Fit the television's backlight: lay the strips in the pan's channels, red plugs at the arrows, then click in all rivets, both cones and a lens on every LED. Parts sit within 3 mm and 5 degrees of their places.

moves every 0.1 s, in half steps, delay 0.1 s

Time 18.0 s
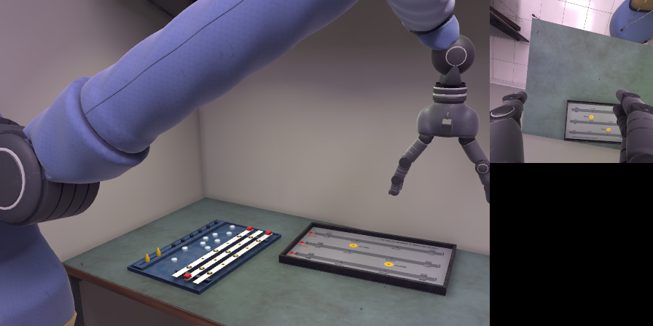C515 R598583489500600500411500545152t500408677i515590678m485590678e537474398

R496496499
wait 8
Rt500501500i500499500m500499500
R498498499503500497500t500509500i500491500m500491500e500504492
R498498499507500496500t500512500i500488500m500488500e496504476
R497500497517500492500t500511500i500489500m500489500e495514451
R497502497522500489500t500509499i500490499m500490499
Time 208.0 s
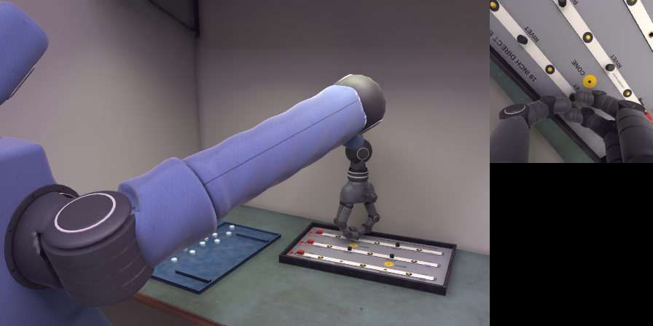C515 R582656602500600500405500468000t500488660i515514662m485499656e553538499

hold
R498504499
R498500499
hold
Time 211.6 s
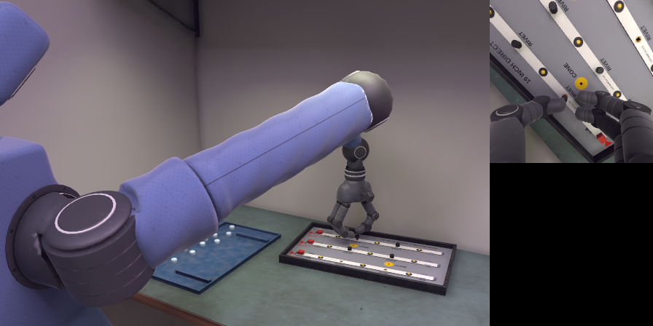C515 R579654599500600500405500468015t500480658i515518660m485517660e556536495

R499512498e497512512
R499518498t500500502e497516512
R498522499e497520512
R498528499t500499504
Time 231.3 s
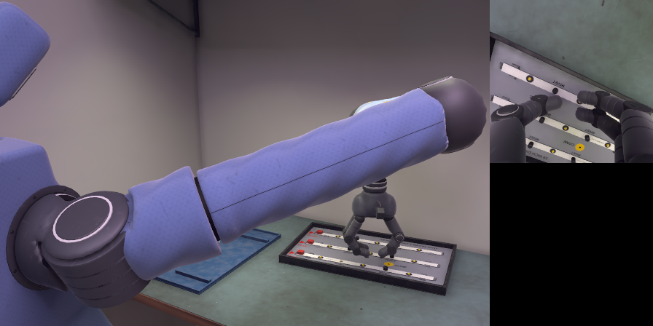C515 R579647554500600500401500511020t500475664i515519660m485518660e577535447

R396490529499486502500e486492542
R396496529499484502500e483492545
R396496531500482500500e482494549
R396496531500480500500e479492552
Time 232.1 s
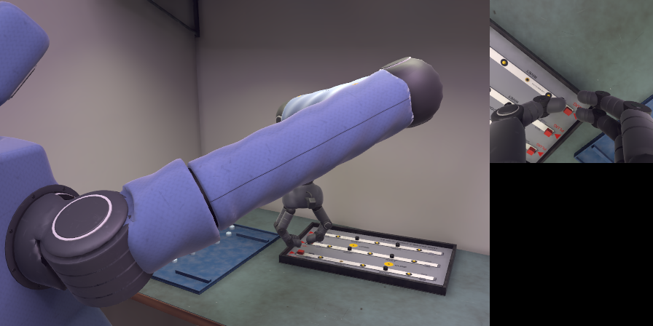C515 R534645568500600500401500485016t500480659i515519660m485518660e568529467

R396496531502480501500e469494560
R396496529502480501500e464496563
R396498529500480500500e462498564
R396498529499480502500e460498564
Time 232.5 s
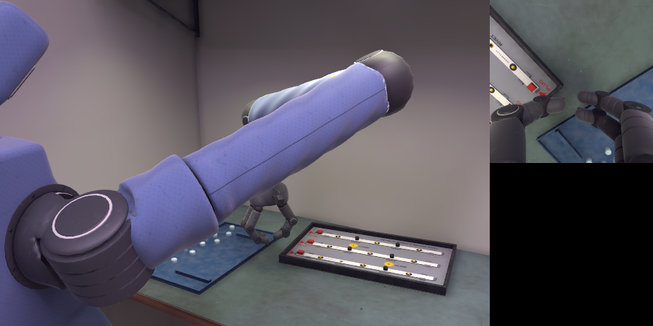C515 R511645575501600500405501470016t500480659i515519660m485518660e560526481

R396498529499480502500e455498564
R396498531502480501500e453498564
R396498531502480501500e449500565
R396496529500480500500e445496564
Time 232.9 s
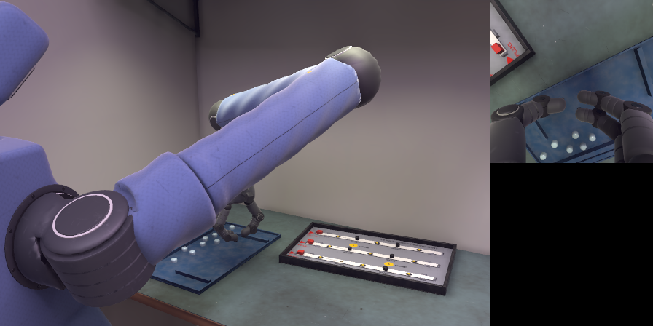C515 R489645582500600500411500455016t500480659i515519660m485518660e550525496

R398496530499480502500e443500563
R396496531499480502500e441502563
R398498530500484500500e438502560
R398500530502486501500e434504559
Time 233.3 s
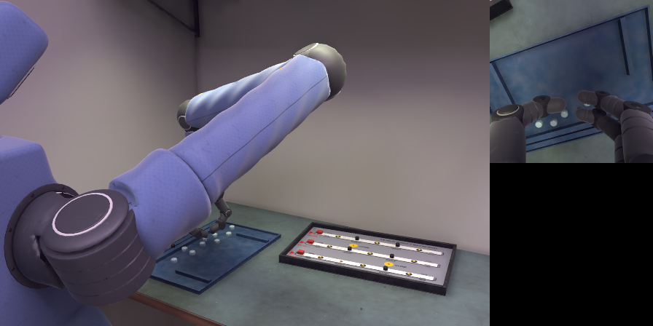C515 R466645590500600499418500443016t500480659i515519660m485518660e536523511

R396504529502488501500e435508557
R403508529502490501500e435514555
R421520522e448520546
R446526514500498500500
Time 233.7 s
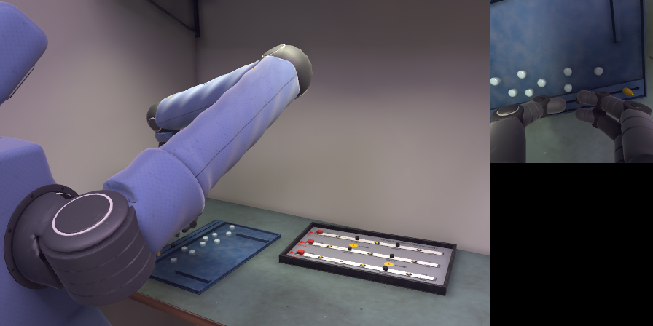C515 R445647596500600500423500436016t500480659i515519660m485518660e521524524

R473526507
R491524502
R498514499
hold
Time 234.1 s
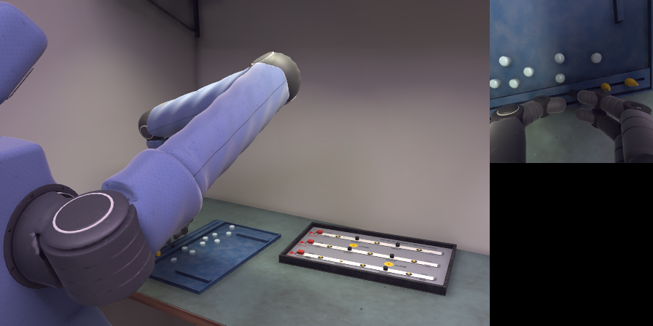C515 R440653598500600499424500436016t500480659i515519660m485518660e516528529

hold
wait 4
R499504496
R499510496
R499514498
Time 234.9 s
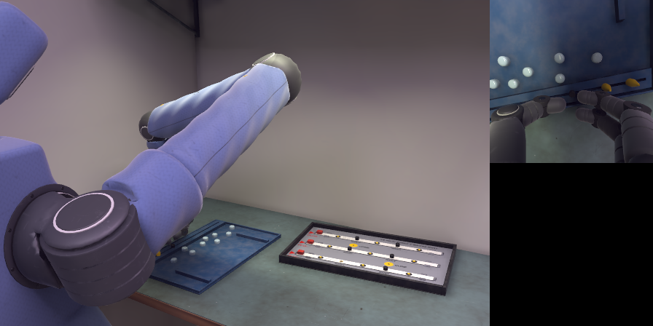C515 R440653598500600500424500436016t500480659i515519660m485518660e516529529

R499516498
hold
hold
R496498499
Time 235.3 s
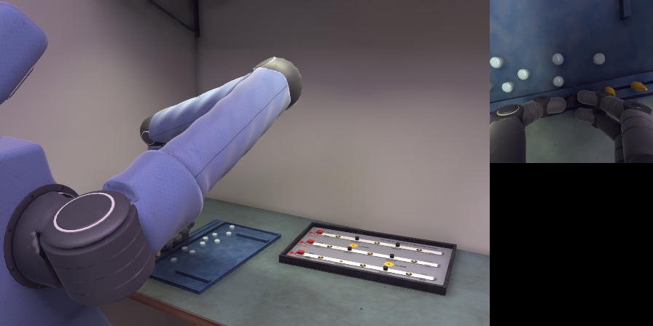C515 R440657597500600500424500436016t500480659i515519660m485518660e516531530

hold
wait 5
Rt500504500i500495500m500495501
hold
Rt500504500i500495500m500495500
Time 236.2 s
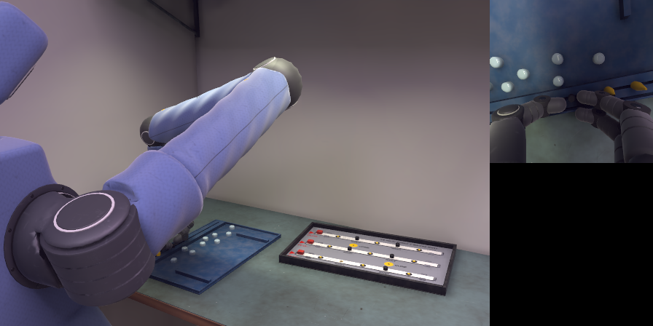C515 R440657597500600500424500436012t500481659i515517660m485516660e516531530

Rt500504500i500495500m500494500
Rt500504500i500495500m500494500
Rt500504500i500495500
Rt500500499i500499499m500499499
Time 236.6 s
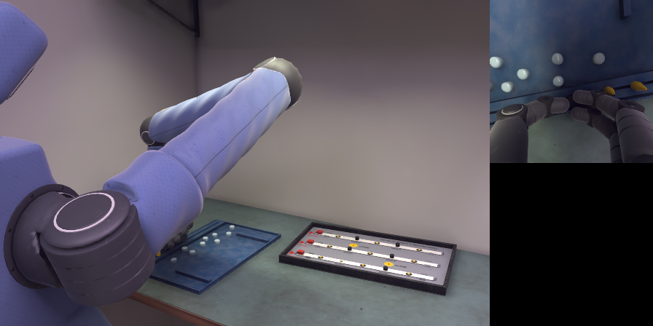C515 R440657597500600500424500436003t500485660i515512661m485509661e516531530

Rt500501498i500498498m500500499
Rt500502497i500497497m500500498
Rt500504498i500496498m500498499
hold
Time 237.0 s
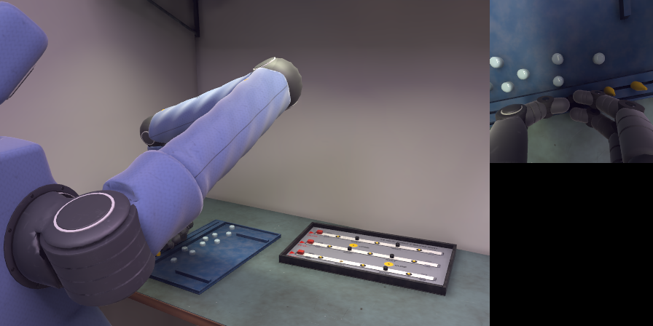C515 R440657597500600500424500436002t500485658i515512660m485508659e516531530

Rt500503499
R498494499
R498492499
R498490499
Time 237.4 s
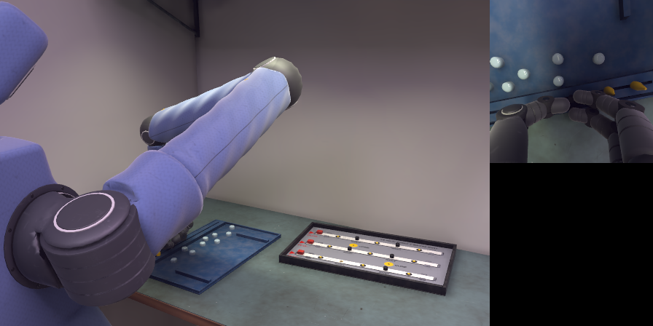C515 R440656597500600500424500436001t500486659i515512661m485507659e516531530

R496490499
R496492499
hold
hold
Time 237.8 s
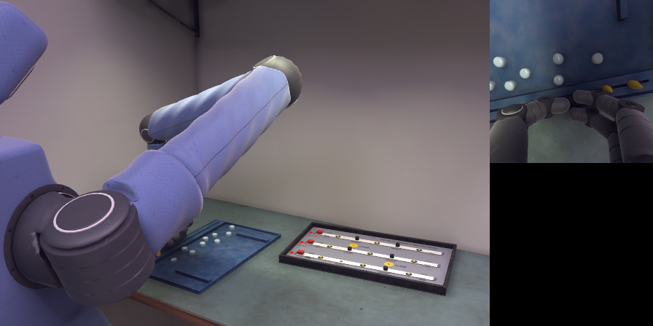C515 R440655597500600500424500436001t500486659i515512661m485507659e516530529

hold
R499502498
R499504498
R498506499
R498504499
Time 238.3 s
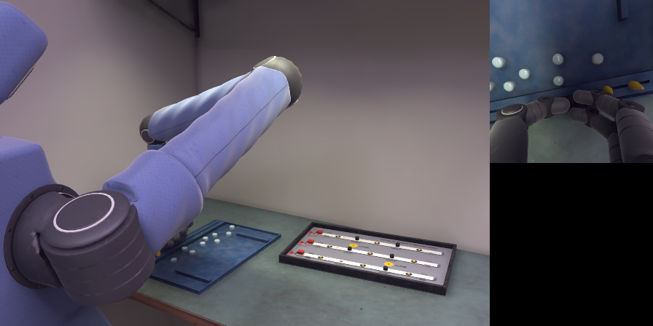C515 R440655597500600500424500436001t500486659i515512661m485507659e516530529

R498502499
hold
hold
hold
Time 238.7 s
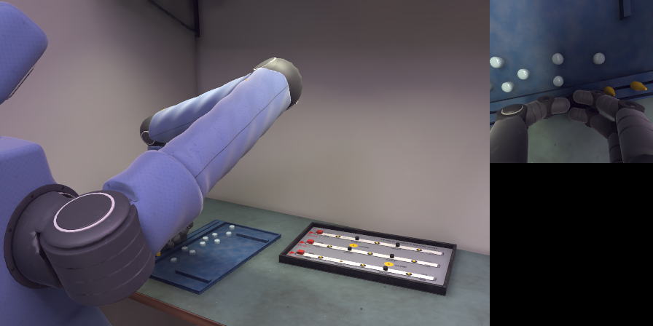C515 R440657597500600500424500436001t500486659i515512661m485507659e516531530

Rt500501500i500497499
Rt500499500i500499500
Rt500498500i500502500m500502500
Rt500497500i500504500m500503500
Rt500495500i500506500m500507500
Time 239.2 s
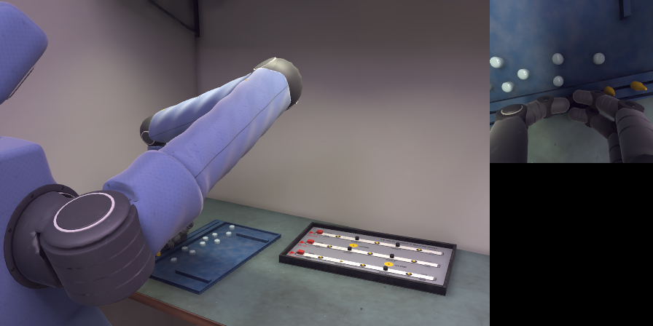C515 R440657597500600500424500436002t500485659i515512661m485507659e516531530

Ri500505500m500509501
Rm500508501
hold
hold
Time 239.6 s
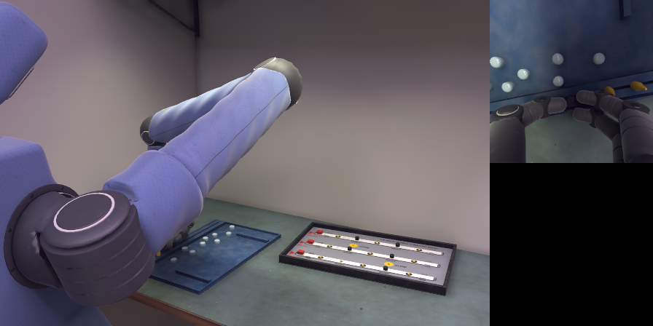C515 R440657597500600500424500436013t500480659i515518661m485515659e516531530

Ri500500499
Rm500501500
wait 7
R498498501
hold
R496498501
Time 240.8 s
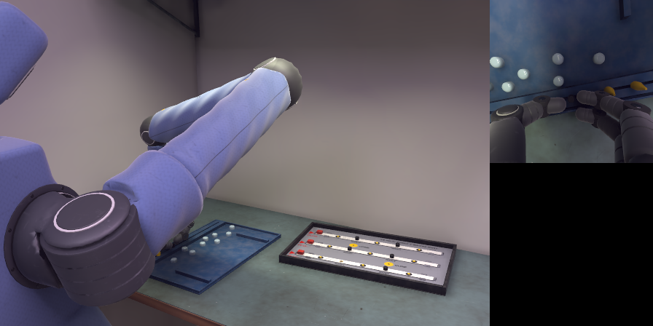C515 R440657597500600500424500436015t500480659i515518660m485518660e516531530

hold
hold
hold
Rt500506500i500495500m500495500
hold
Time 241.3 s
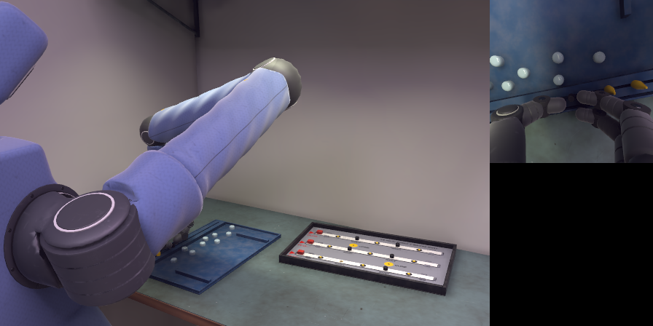C515 R440657598500600500424500436015t500480659i515518660m485518660e516531530

hold
Rt500504500i500495500m500495500
Rt500503500i500495500m500495500
Rt500499500i500500501m500495500
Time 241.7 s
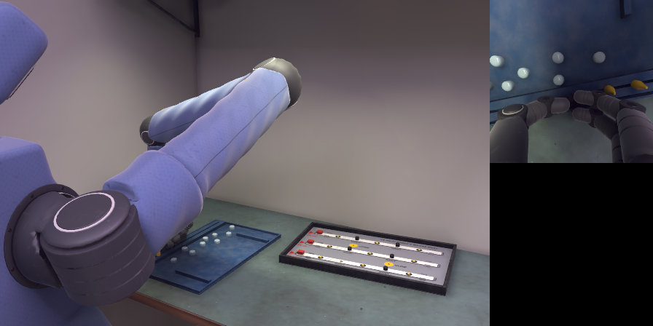C515 R440657598500600500424500436004t500486659i515513660m485512660e516531530

Rt500500499i500499499m500499500
Rt500502498i500498498m500500499
Rt500504498i500496498m500499499
hold
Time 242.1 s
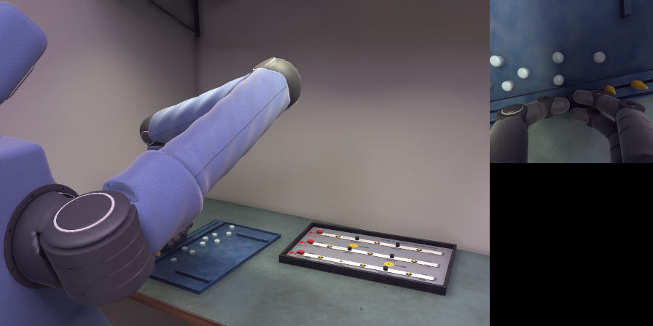C515 R440657598500600500424500436003t500486659i515513660m485509660e516531530

hold
hold
R498496499
R498492499
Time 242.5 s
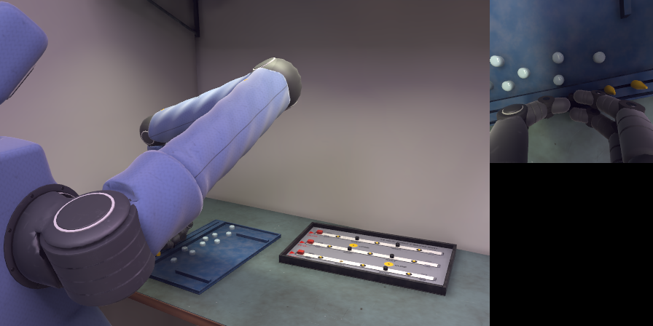C515 R440657598500600500424500436002t500486659i515513661m485508659e516531530

R498490499
R499490498
R499492498
hold
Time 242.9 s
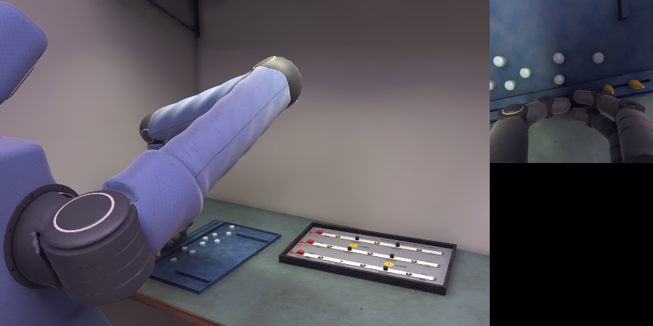C515 R440655598500600500424500436001t500487659i515513661m485508659e516530530

hold
hold
R496502499
R496504499
R498506499
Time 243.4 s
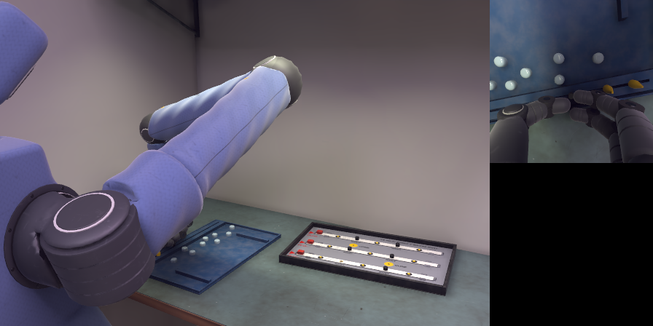C515 R440655598500600500424500436001t500487659i515512661m485508659e516530530

R498504499
R498502499
hold
hold
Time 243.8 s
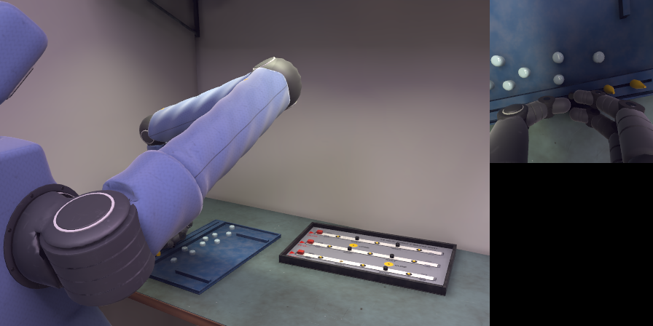C515 R440656598500600500424500436001t500487658i515513661m485508659e516531530

Rt500502499i500497499
Rt500501500i500499500
Rt500499500i500501500m500501500
Rt500497500i500502500m500503500
Rt500496500i500504500m500504500
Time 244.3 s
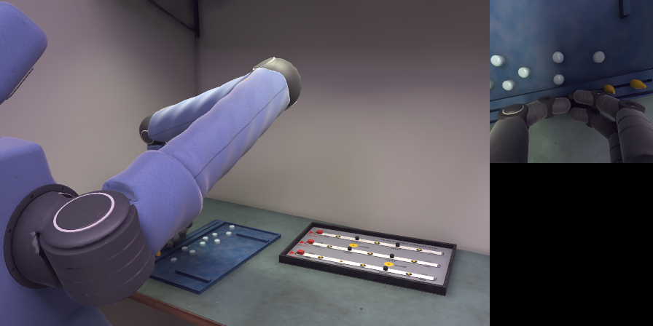C515 R440656598500600500424500436001t500487659i515513661m485508659e516531530

Rt500494500i500506500m500508500
Ri500504500m500507501
Rm500506501
hold
